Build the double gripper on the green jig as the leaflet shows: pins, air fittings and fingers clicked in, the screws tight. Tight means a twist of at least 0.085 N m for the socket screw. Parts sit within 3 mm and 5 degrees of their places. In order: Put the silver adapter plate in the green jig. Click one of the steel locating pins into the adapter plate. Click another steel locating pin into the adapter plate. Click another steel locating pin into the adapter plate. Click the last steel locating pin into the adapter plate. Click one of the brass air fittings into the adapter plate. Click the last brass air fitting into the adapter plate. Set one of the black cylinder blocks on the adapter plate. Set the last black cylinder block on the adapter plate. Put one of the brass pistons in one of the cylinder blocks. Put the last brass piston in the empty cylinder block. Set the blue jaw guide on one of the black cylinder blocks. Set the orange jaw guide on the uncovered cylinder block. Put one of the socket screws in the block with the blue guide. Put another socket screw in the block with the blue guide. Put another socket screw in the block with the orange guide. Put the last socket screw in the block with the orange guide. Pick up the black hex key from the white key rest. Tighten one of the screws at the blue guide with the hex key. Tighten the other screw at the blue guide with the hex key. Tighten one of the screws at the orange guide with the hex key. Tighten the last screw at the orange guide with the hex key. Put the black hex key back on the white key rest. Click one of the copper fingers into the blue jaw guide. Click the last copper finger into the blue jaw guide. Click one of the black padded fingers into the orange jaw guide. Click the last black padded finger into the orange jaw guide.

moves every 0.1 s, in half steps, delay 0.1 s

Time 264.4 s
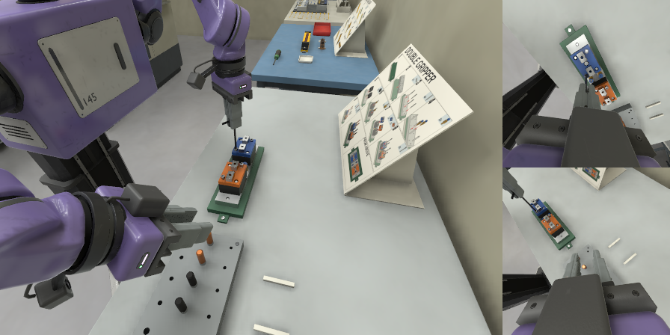C543 R480574300549571551572501431027e372543254 L489581377502600501551500414005e448472426

L500502500501648503500e574528568
L500502500501650503500
L498502499499650502500
L497502501499650502500
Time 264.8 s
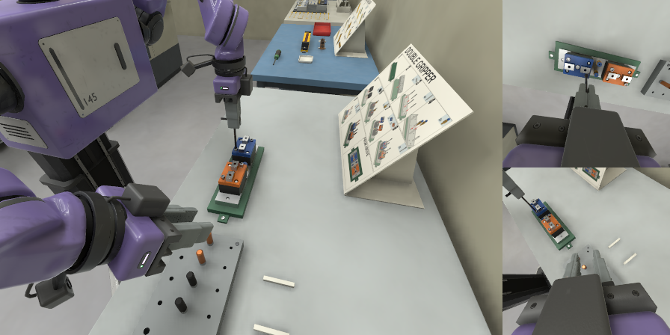C543 R480574300549571551572501431027e372543254 L489582376502600500469500405005e460475437

L497502501499650502500e568554562
L497502501500652500500
L497502501500650500500
L497502501499650502500e558566545
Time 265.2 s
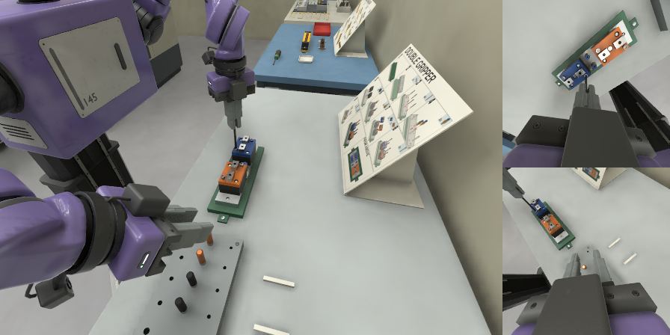C543 R481574300549571551572501431027e372543254 L489582376501600498403500475005e473486449

L497502501499650502500
L500502500499652502500
L500504500499652502500e543566528
L497504501499650502500
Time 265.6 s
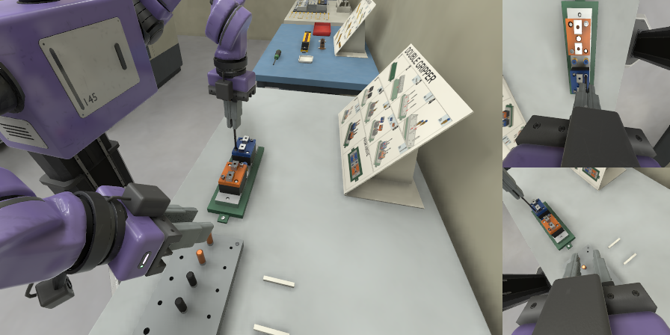C543 R481574300549571551572501431027e372543254 L489582377499600499414500551005e479494454

L497504501497650501500e536566523
L497504501499650502500
L497504501499650502500e529562514
L497504501499650502500
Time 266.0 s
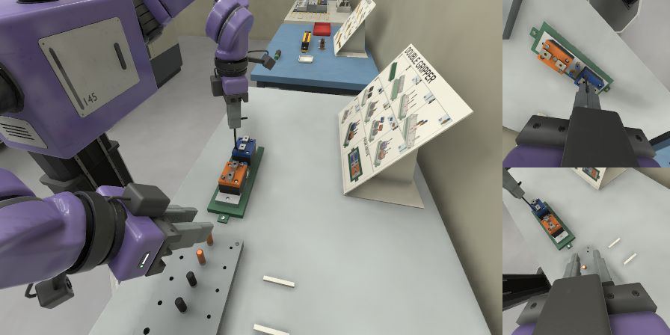C543 R481574300549571551572501431027e372543254 L489582377499600500485500599005e485504457

L497504501499652502500e522560509
L497504501499652502500
L497504501501648503500e519558507
L497504501501626503500
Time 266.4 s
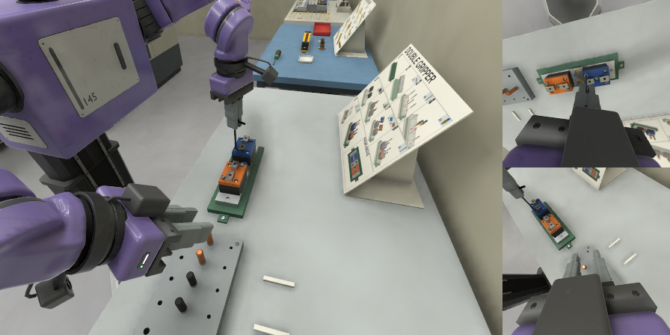C543 R480574300549571551572501431027e372543254 L489582377499600501568500574005e489513459

L497502501501598503500
L497492501499560502500
L497482501500524500500
L497480501500484500500
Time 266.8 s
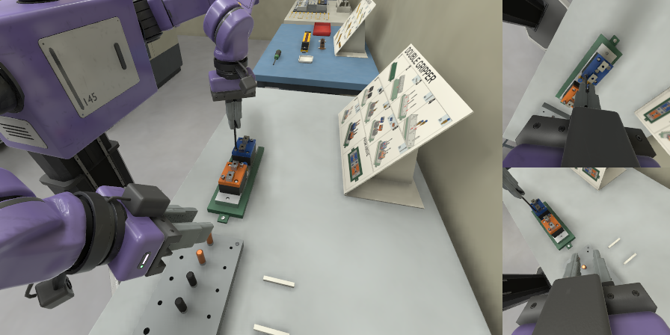C543 R481574300549571551572501431027e372543254 L489582377500600502598500519005e491520459

L497488501500450500500
L498496499500410500500e491470501
L498500499502378501500
L500500500502358501500
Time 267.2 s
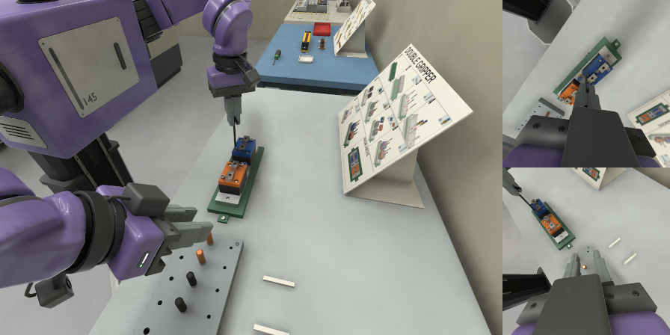C543 R480574300549571551572501431027e372543254 L489579377499600501587500549005e489514459

L500500500500352500500e481448494
L500498500500350500500
L498498499500350500500e477450493
L500498500500350500500
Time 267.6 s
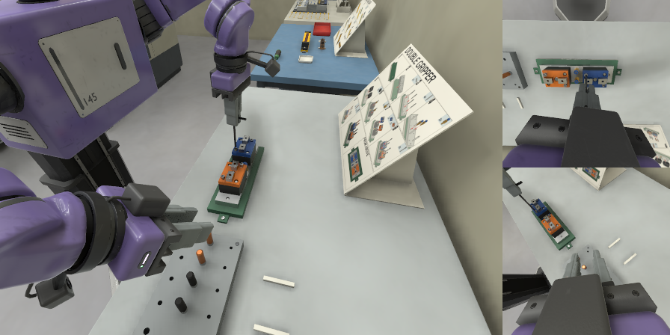C543 R480574300549571551572501431027e372543254 L489579377498600500519500598005e486505458

L501500498500350500500
L501500498500350500500e468442483
L500498500502348501500
L500498500502348501500e462442476
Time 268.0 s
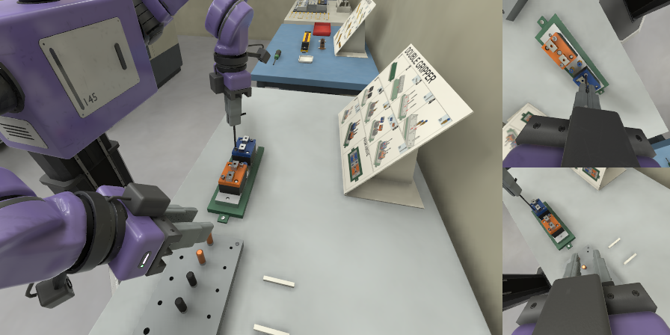C543 R480574300549571551572501431027e372543254 L489579376498600499445500583005e482497456

L502498501500348500500
L503500499500350500500
L502498501500350500500e447442460
L502498501500350500500
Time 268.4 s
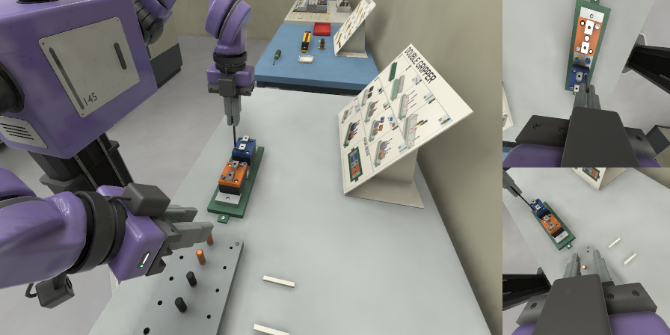C543 R481574300549571551572501431027e372543254 L489579376500600498400500509005e474487451

L502498501500350500500
L502500501500350500500
L502500501500350500500e434458439
L502500501500350500500
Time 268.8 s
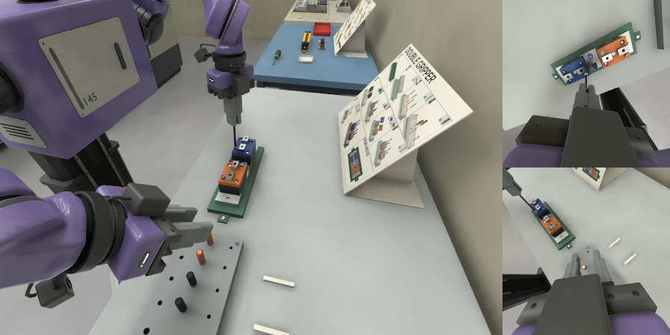C543 R480574300549571551572501431027e372543254 L489579376501600499430500428005e464477442

L500498500500350500500
L499498502500350500500e433478436
L499498502500354500500
L502500501500374500500
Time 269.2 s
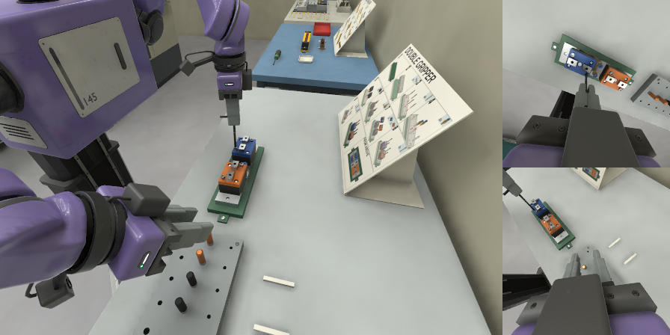C543 R480574300549571551572501431027e372543254 L489579377502600500512500401005e452472431

L502500501500402500500e468496466
L502502501500440500500
L499506502e506502502
L499508502e511502504
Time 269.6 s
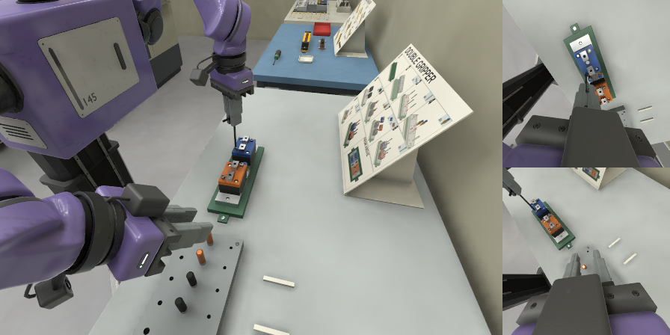C543 R480574300549571551572501431027e372543254 L489579377501600501569500427005e445471424

L499508502
L500506500
L500508500
L500508500
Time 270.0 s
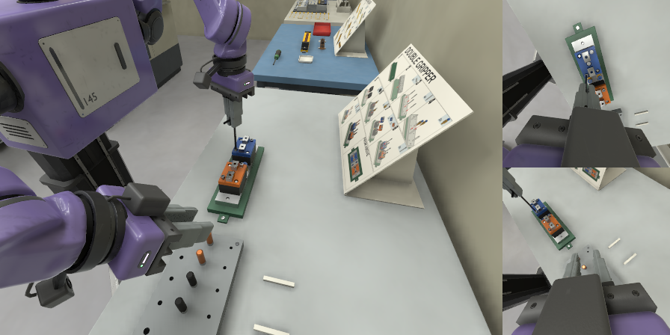C543 R481574300549571551572501431027e372543254 L489581377501600501572500430005e447471425

L500508500
hold
hold
hold
L500502500500524500500
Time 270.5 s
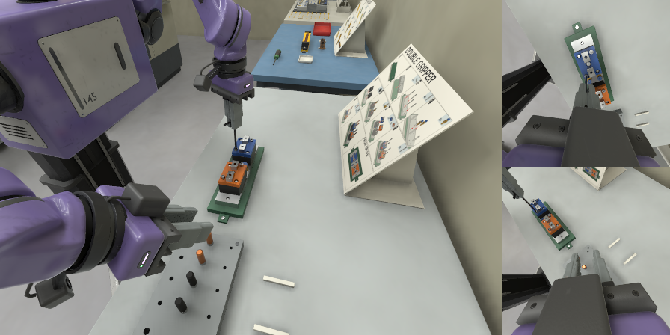C543 R480574300549571551572501431027e372543254 L489582377501600501571500430005e447472424

L498504499500554500500
L498504499500594500500
L497504501499622502500e557514557
L499504502499642502500
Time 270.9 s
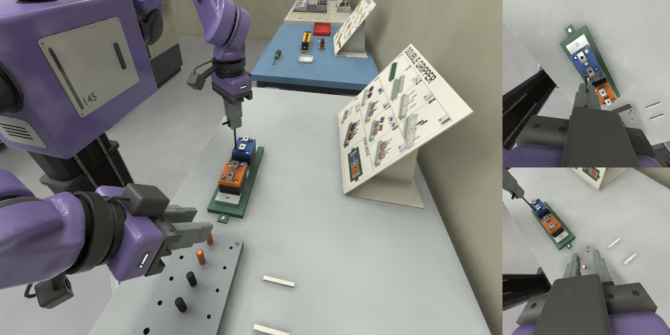C543 R480574300549571551572501431027e372543254 L489582377502600501551500414005e450472427

L499504502499650502500
L500504500499652502500e574538568
L500504500501652503500
L498504499501652503500
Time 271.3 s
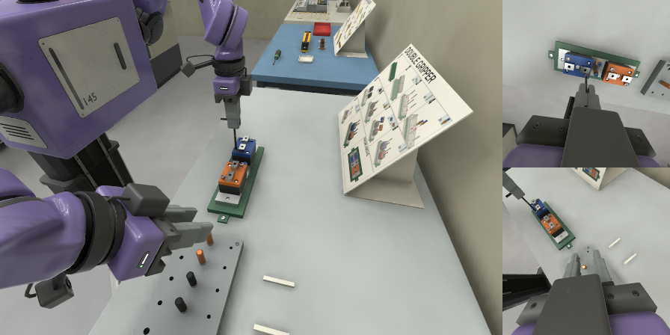C543 R480574300549571551572501431027e372543254 L489582377502600499469500405005e460476438

L498504499499652502500e569556560
L497504501497652501500
L499504502497652501500e563566553
L499504502498652499500
